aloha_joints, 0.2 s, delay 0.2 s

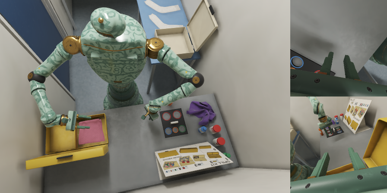R joints 54 53 -53 94 150 -73 -54, 474 -154 265, -1 93 -38, 100 1 1, 50. L joints 97 54 -124 120 88 -65 28, 384 236 100, 8 -9 -99, -87 -49 -3, 29. Torso joints 383. Base. Camera 704 124 1304, -37 6 -93, 0 100 7
[1.686, 0.937, -2.166, 2.088, 1.531, -1.126, 0.491, 0.26, 0.935, 0.931, -0.929, 1.643, 2.618, -1.271, -0.940, 0.46, 0.383, 0.000, 0.000, 0.000]

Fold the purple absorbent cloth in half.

[1.696, 1.277, -2.174, 2.057, 1.615, -1.155, 0.206, 0.29, 0.933, 0.933, -0.927, 1.646, 2.619, -1.270, -0.940, 0.46, 0.383, 0.000, 0.000, 0.000]
